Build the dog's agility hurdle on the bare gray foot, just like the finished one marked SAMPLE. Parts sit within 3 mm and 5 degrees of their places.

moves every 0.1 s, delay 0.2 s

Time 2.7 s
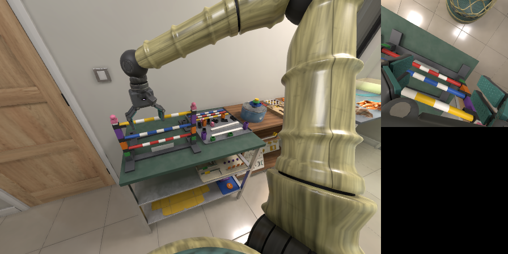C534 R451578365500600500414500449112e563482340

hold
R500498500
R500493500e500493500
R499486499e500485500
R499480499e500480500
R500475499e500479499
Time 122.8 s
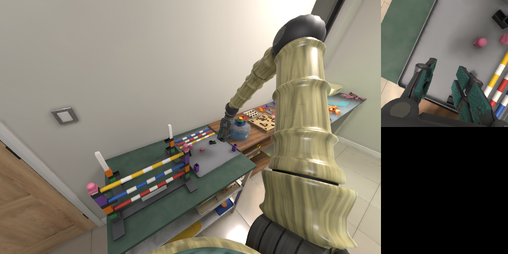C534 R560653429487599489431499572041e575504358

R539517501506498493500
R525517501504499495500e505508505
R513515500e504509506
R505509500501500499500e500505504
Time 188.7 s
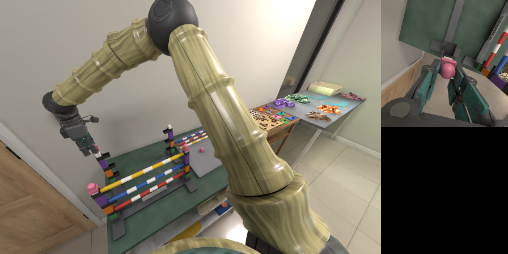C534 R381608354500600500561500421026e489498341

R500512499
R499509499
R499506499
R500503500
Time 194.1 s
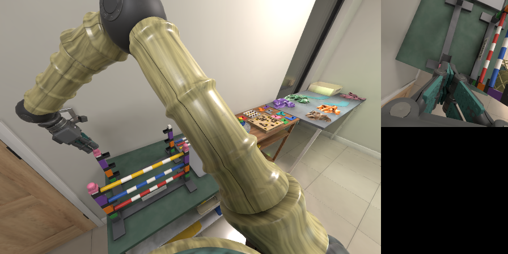C534 R381607355524595520561502421000e472496327

hold
hold
R501515501
R501505501
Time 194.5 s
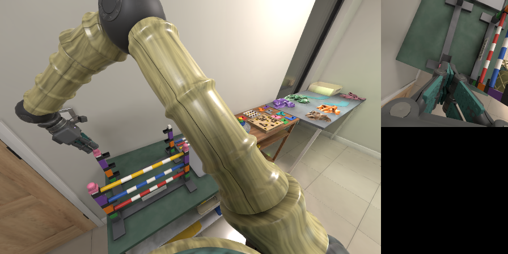C534 R381607355524595521561502421000e472496327

R501497502
R501489501
R501482499
R500483498
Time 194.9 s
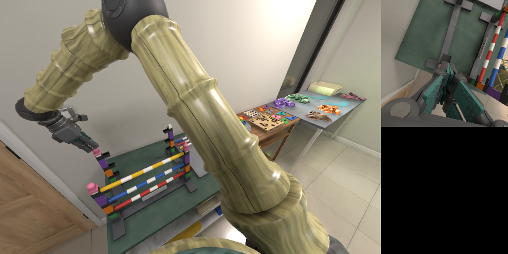C534 R382606355524595518561500421000e474495326

R500491500
hold
hold
hold
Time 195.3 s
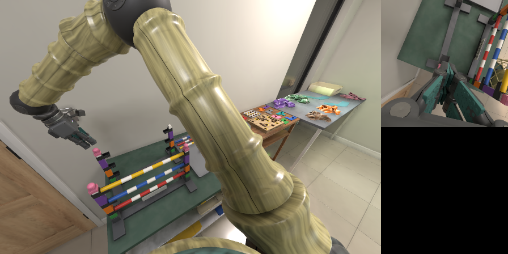C534 R382600355524595519561500421000e476493325

R507496502500501500540e507498505
R516493506499501501540
R528495512498501502540
R539499516498502502528
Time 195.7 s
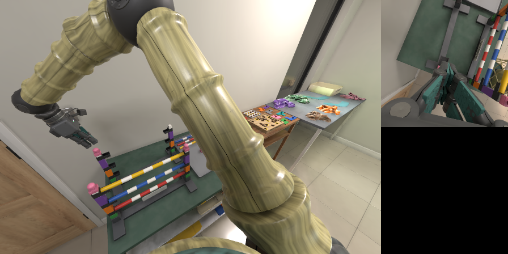C534 R385599356524595518560500420004e478493326

R544502518498503503500
R547505519498503503500e543490518
R548509519498502503500e543493519
R548512519498502503500e542495517
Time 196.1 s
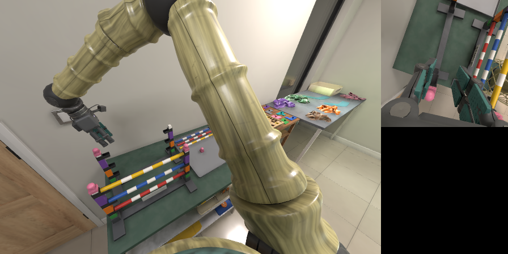C534 R401599363520597515557500418042e492487331

R548515518498502502500e540498515
R547517517498502502500e538500515
R546520517498502502500e536501515
R544521517498502502500e534503514
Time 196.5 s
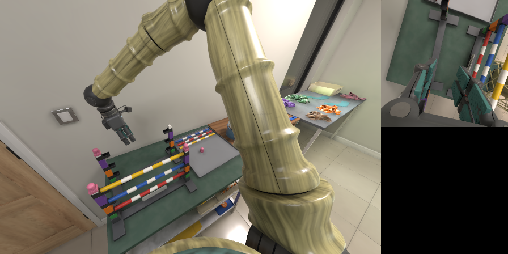C534 R423605371517598511555500417042e511485339

R544523516499502502500e533505514
R543523516499502502500e533507513
R544524517499502502500e532508513
R544525519499501501500e532510513
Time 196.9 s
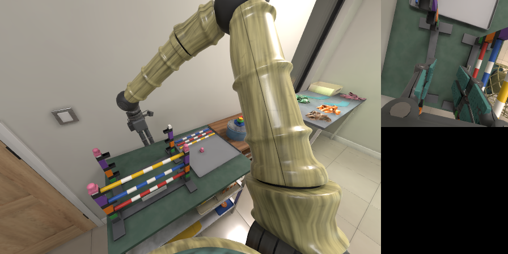C534 R442615379513599509553500415042e526486345

R543525520499501501500
R541524520499502502500
R541523520499502502500
R541523521499501502500e532515513
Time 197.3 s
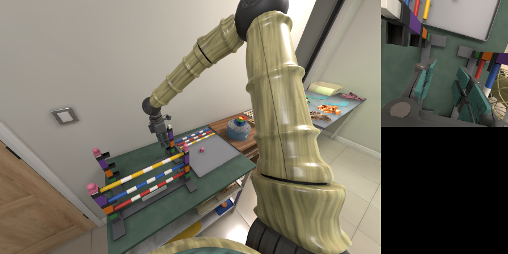C534 R462626387511599506551500414042e541490351

R541524522499501502500e533517513
R541524524499502502500e532518512
R540523525e530519510
R539523525500502501500
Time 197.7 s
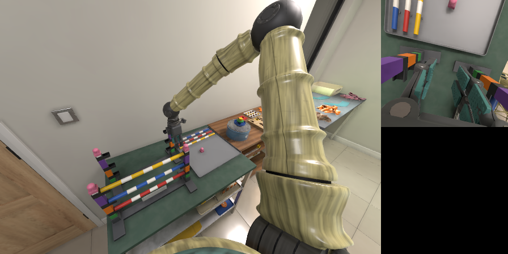C534 R480637397507600504549500413042e556497357

R538523526499502502500
R538524527499501502500
R538524527500501502500e528523509
R538524527500502502500e528525508
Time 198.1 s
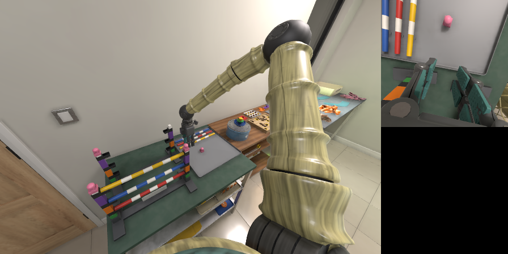C534 R497647409504600502546500411042e569506361

R537525527e526526508
R535526526499501501500e523527508
R530526523499501502500e518524507
R525524520e512522507
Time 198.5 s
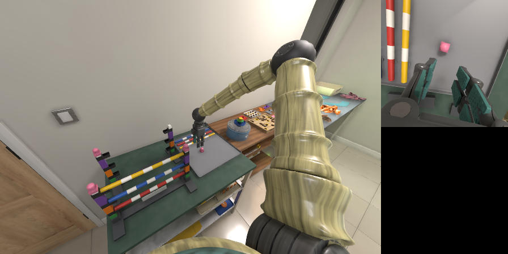C534 R514658421502600501545500410042e582518365

R516519512501501500500e506516506
R508515506501501500500e502511505
R502507502
hold
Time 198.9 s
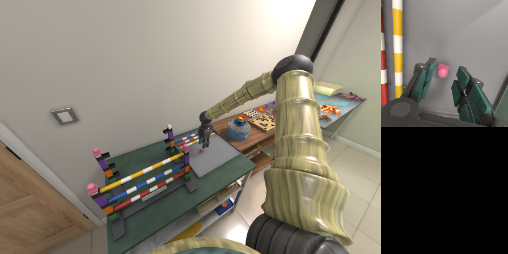C534 R523668429500600500543500410042e588528368

hold
R500500499
hold
hold
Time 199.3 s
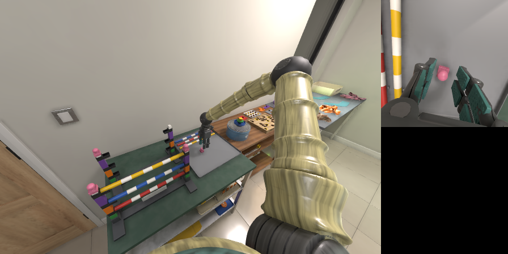C534 R524669429500600500543500410042e588529369

R498503498
R497507498
R498513498500499500500
R499518499
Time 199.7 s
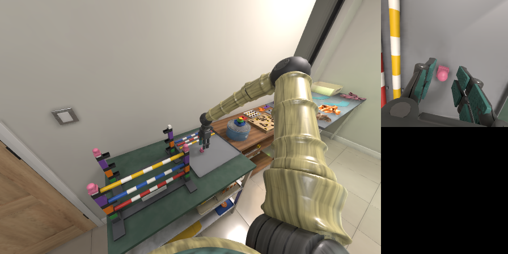C534 R524671429500600500543500410042e587529369

R499520500
R499519500
R499513499
R500508499
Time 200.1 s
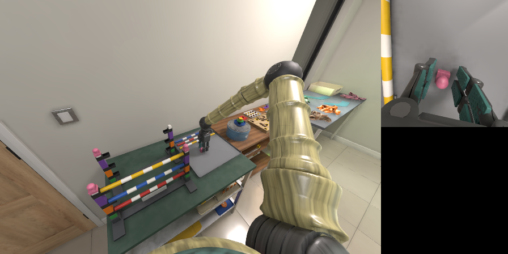C534 R523679429500600500544500410042e584533372

R500504499
hold
hold
R499499500500500500473
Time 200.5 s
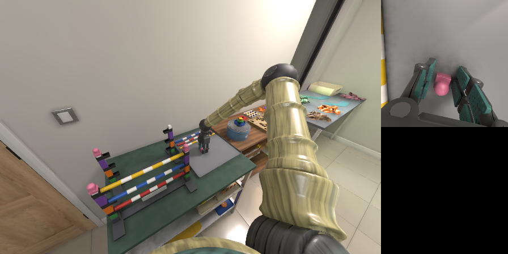C534 R523682429500600500544500410042e583535373

hold
R500499499
hold
hold
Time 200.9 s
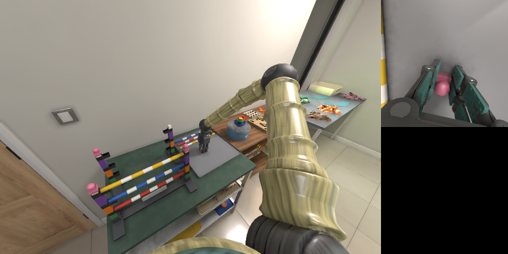C534 R523682429500600500544500410026e583535373

hold
R499489500
R498478500e509490492
R493466498e509485490
R487458497500499500500
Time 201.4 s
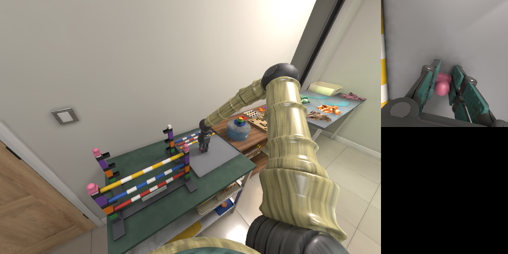C534 R523681429500600500544500410026e583534373

R478454498500498500500
R471453497499497500500
R468454496499497499500e490479492
R467454496500497500500
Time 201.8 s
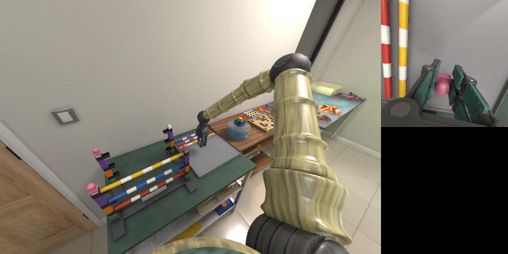C534 R518664428499600501545501411026e585525368

R468455497500497500500
R469453497500496500500
R470454497500496500500e491483492
R470453497499497500500e491484493
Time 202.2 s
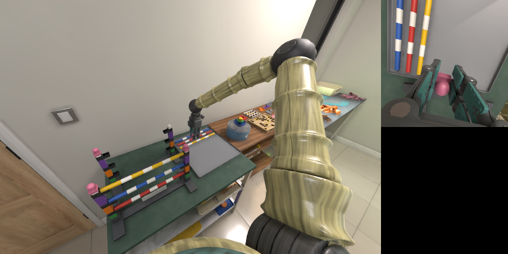C534 R504643427500600500549501413026e580515364

R470455496499497500500e487484493
R467456495500497500500e485484493
R464459492500496500500e481485494
R461463490500496500500e478485494
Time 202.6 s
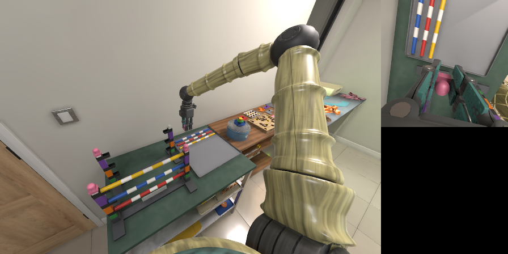C534 R490623425500600500554500416026e575508361

R461472488500496500500
R464481487500497500500
R475496491
R487506495500499500500
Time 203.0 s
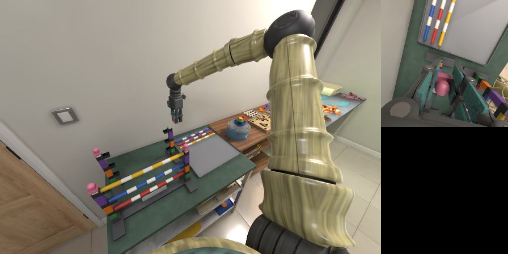C534 R474607421500600500559500419026e566501358

R495508499
R499503500
R500500499500500501500
R500499499
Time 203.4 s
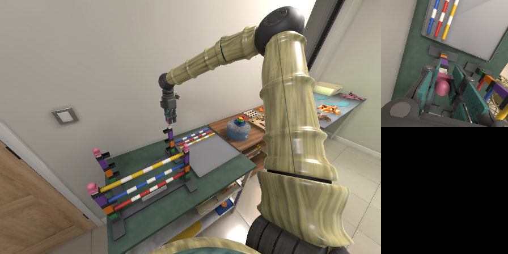C534 R467607418500600500560500420026e559500359

hold
R499504500
R498508499
R498509498
